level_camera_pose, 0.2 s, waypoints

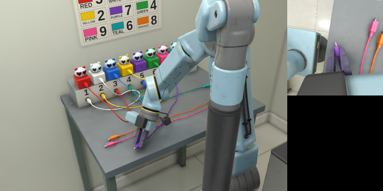R -45 633 729, -33 87 -38, -77 -1 64, 11. Base. Camera 666, -3 52 85, 100 5 0
R489658432467587462423499564011 B500500500

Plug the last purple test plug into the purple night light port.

R490652438461587468435499576000
